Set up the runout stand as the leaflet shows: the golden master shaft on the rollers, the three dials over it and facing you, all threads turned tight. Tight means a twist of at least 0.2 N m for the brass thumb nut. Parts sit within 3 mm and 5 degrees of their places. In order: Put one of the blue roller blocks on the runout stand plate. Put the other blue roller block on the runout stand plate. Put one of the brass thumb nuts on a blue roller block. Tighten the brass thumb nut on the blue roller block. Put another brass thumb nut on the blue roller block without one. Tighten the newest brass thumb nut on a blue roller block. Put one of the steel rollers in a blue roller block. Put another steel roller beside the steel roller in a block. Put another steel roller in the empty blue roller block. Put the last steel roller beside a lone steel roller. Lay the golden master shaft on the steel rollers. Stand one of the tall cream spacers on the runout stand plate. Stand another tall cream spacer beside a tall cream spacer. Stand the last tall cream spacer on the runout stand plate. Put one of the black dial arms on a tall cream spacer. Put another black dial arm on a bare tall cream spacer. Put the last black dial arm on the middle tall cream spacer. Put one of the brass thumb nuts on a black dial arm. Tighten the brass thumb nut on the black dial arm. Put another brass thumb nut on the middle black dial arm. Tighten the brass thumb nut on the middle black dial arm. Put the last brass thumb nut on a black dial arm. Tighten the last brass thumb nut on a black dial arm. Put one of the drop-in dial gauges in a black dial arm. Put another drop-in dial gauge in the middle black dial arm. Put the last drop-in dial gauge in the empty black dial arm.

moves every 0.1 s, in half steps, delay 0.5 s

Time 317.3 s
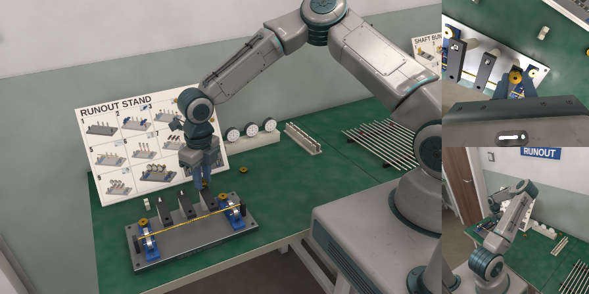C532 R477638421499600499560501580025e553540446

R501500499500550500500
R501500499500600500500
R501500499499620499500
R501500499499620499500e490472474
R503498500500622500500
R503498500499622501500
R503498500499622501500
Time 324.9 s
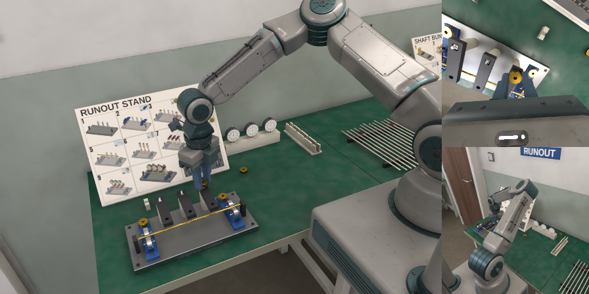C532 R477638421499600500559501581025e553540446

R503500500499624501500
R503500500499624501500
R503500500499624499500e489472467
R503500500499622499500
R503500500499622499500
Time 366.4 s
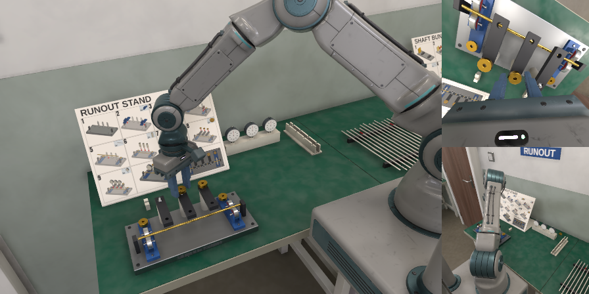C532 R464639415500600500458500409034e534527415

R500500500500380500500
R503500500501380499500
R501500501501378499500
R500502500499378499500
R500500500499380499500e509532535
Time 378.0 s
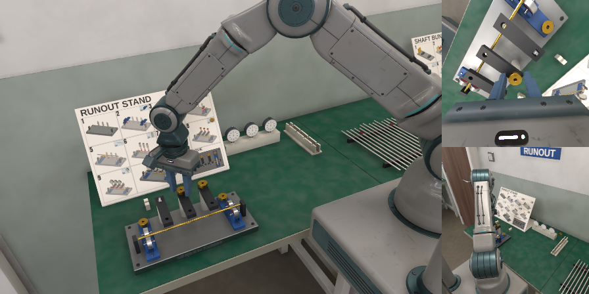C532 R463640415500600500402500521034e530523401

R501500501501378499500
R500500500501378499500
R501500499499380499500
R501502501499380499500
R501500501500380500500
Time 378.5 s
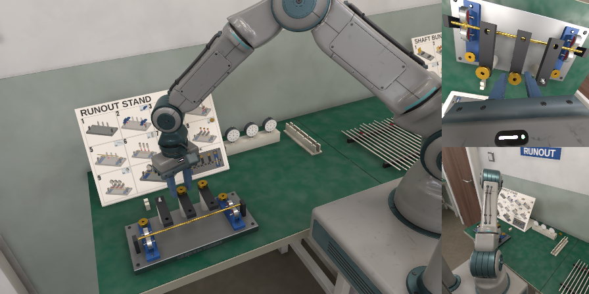C532 R464640415500600500438500421034e533526412

R500500500501380499500
R500500500501380499500
R500502500500378500500e512528540
R501500501500378500500
R503500500500380500500
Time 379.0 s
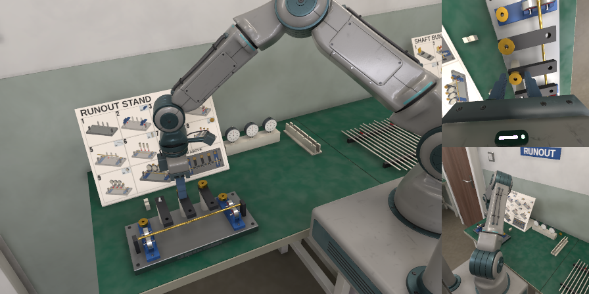C532 R464640415500600500534500406034e535529421

R501500499500380500500
R500502500500380500500
R501502501500380497500e508534530
R500500500501388499466
R500500500500428500500
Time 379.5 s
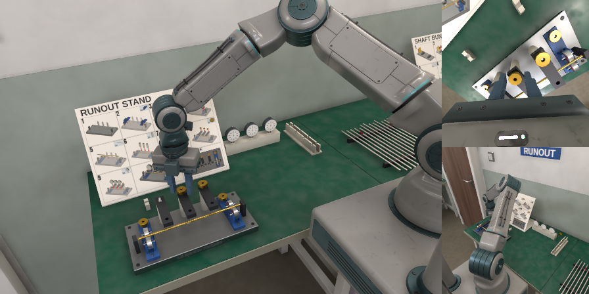C532 R464640415500600500600500502034e539537432

hold
R501500501500496500500
hold
hold
R503500500500550500500
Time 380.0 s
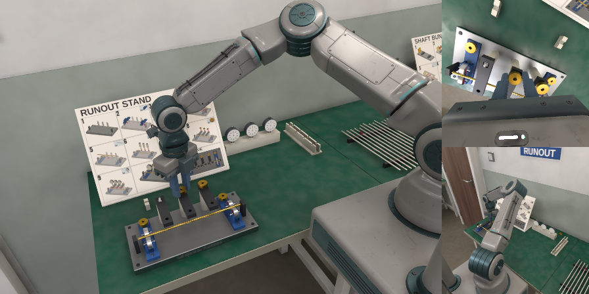C532 R463640415500600500555500584025e540544438

R503500500500600500500
R503500500500620500500e493474477
R501500501500622500500
R500498500500624500500
R500498500501624501500
R500498500501622501500
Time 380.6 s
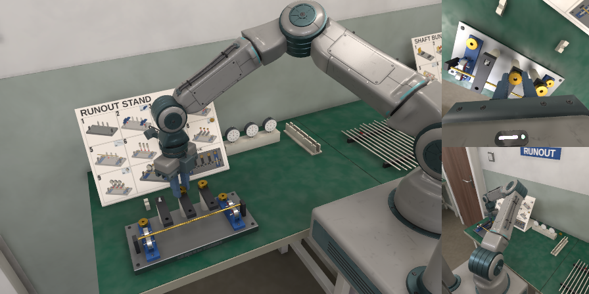C532 R463640415500600500572500570024e540541436

R500498500501622501500
R500498500501622501500e493478468
R500498500500620500500
R500498500500620500500
R500498500501622501500
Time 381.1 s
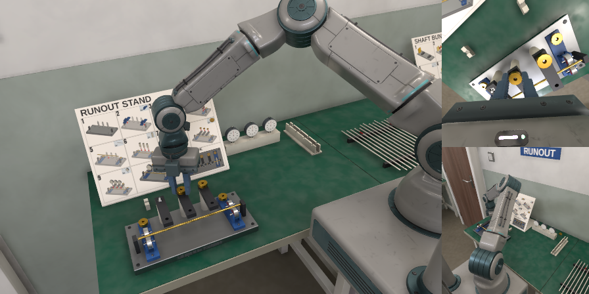C532 R463640415501600500594500465024e537534428

R500498500501622501500
R500498500501620501500
R501498499500620500500
R501498499499620501500
R500498497499622501500
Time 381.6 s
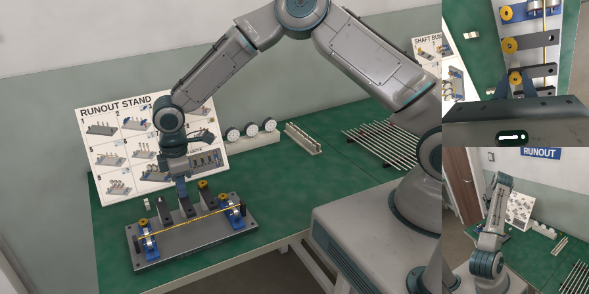C532 R463640415501600500520500402024e535530421

R500498497499616501500
R499498499500588500500
R501500501500458500500
R501500501
hold
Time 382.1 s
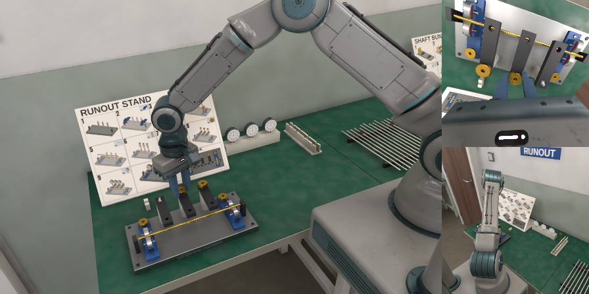C532 R464640416501600500414501449024e531525407

hold
hold
R500500500500546500500
R500500500500596500500
R500500500500616500500
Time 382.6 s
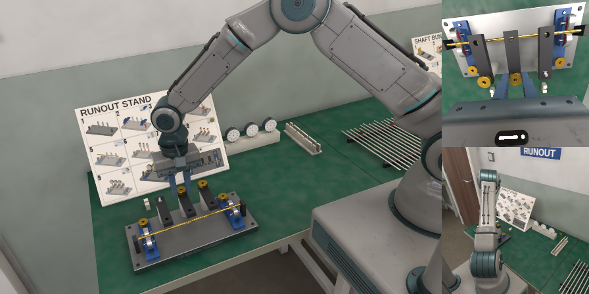C532 R464640415501600500408501461024e531525407

R500500500500612500500
R500500500500588500500
R500500500500556500510
R501500501500526500509
hold
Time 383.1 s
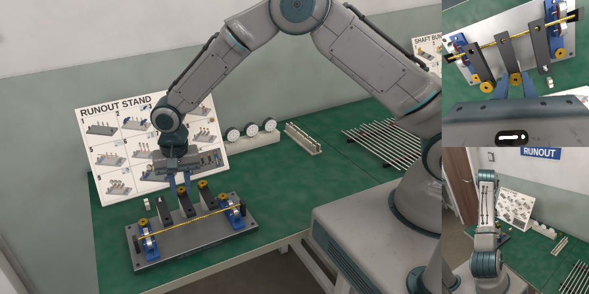C532 R464640415501600500400501504024e529524401

hold
hold
hold
R500492500
R501486501
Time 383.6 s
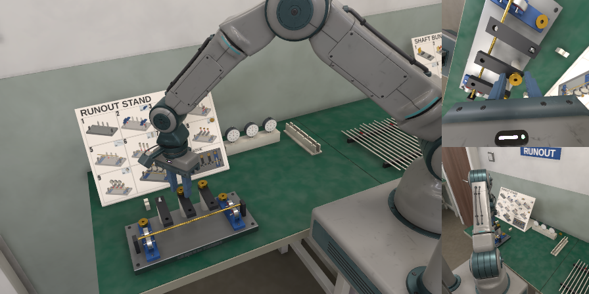C532 R464640415501600500418501557034e528524397

R506476510500498500500
R516472524501494499507
R530472546501488499500
R543478566501484499500
R555488585503480500500e538482549
R560498594503478500500
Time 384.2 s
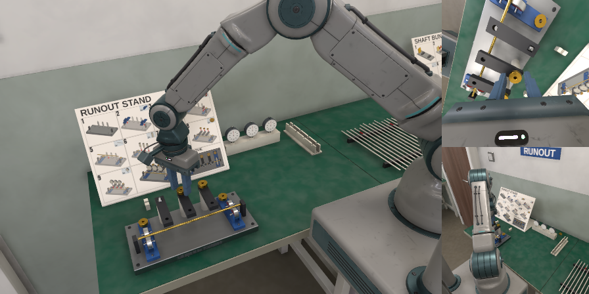C532 R464638416501600500418501557034e529522397

R564502599501476499500
R564502599503476497500
R561500598504476499500
R561500598503476500500
R564502599501476499500
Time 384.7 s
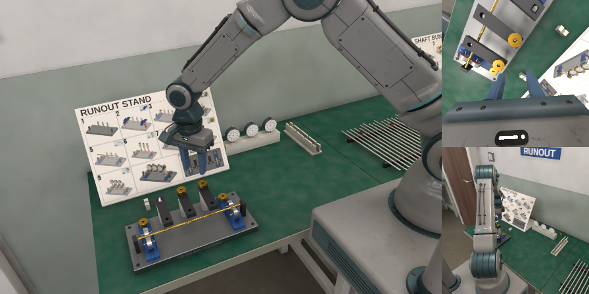C532 R474633432501600502411500545041e536518403

R564502599503476497500
R562502600504476499500
R561502598503476500500
R564502599503476500500
R564502599503476500500
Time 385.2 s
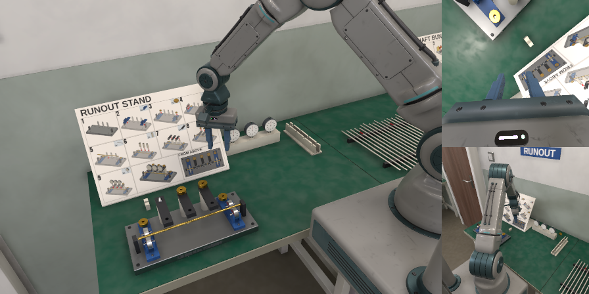C532 R493633461501600504402500522041e547517420

R562500597503476500500
R562500597503476500500
R562502597504476499500
R562502597503478500500
R561502598504478502500
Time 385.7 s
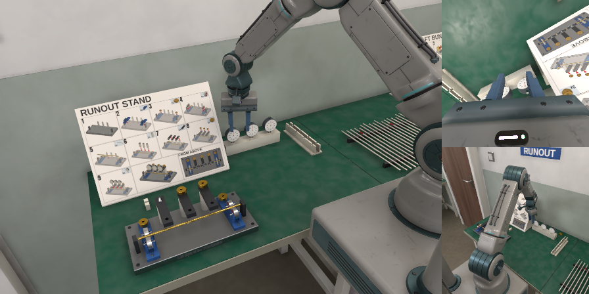C532 R508634485500600506400500501041e556520431

R562502597504476502500e550540550
R556510590503478500500e543548548
R548522578503482500500e533554543
R535542557503486500500
R522558537503490500500
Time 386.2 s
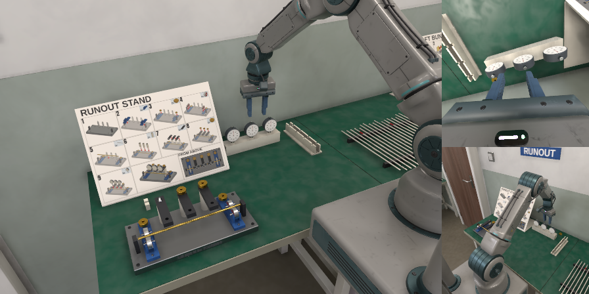C532 R526634514498600508403500477041e569529447

R512568519
R502568506
R500552500
R499532499
R500514500
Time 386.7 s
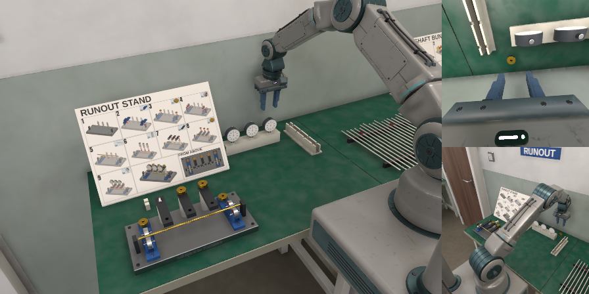C532 R537643532496599510407500462041e577543458

hold
hold
hold
R501508499
R503520497
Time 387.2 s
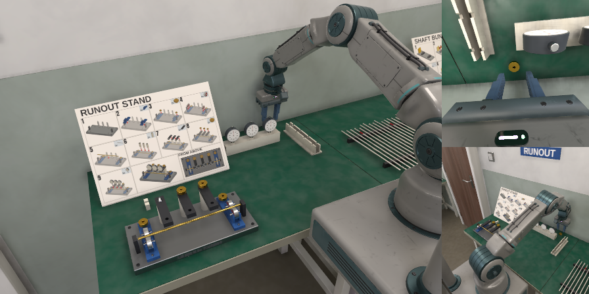C532 R537655532496599510408500462041e576550460

R503536497497500500500
R504542499
R501536499500502500500
R501520499
R500508497
hold
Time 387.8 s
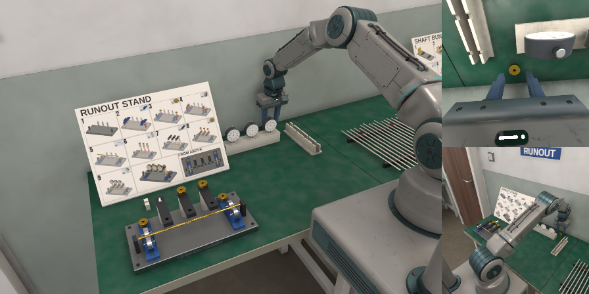C532 R538659532496599509408500462041e576552461

R501500501
R500500500500500500460
hold
R500500500
hold
